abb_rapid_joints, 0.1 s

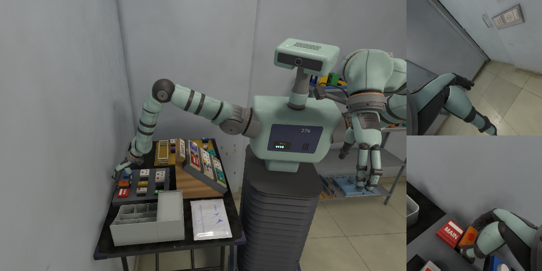R joints -17 122 -68 101 127 29 40, 144 -722 76, 17 4 -98, 23 -97 0, 39, tips 12 13 105, 17 65 105, 3 66 105. L joints 135 40 -83 74 127 -105 97, 534 -7 502, 0 0 -100, -100 0 0, 81, tips 13 10 103, 18 -89 104, 3 -90 105. Torso joints 222. Base. Camera 956 -258 783, -88 -10 -47, -12 99 1
T_ROB_R: MoveAbsJ [-17.3,122.3,-68.4,101.1,127.2,29.3,39.7], vmax, fine, tool0;
T_ROB_R: g_MoveTo 39.5;
T_ROB_R: Set_thumb [12.3,13.4,104.6];
T_ROB_R: Set_index [17.2,65.2,105.4];
T_ROB_R: Set_middle [3.3,65.7,105.3];
T_ROB_L: MoveAbsJ [135.3,39.6,-82.5,74.2,127.2,-104.8,97.3], vmax, fine, tool0;
T_ROB_L: g_MoveTo 80.6;
T_ROB_L: Set_thumb [12.7,10.3,103.3];
T_ROB_L: Set_index [17.8,-89.0,104.3];
T_ROB_L: Set_middle [3.4,-89.5,105.3];
Set_torso [221.9];
Set_base [0.0,0.0,0.0];

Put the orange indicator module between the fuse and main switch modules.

T_ROB_R: MoveAbsJ [-17.7,120.7,-67.5,100.5,128.9,29.4,37.3], vmax, fine, tool0;
T_ROB_R: g_MoveTo 24.7;
T_ROB_R: Set_thumb [13.8,35.8,99.5];
T_ROB_R: Set_index [16.8,49.6,102.4];
T_ROB_R: Set_middle [3.6,57.2,103.5];
Set_base [0.1,-0.2,0.0];
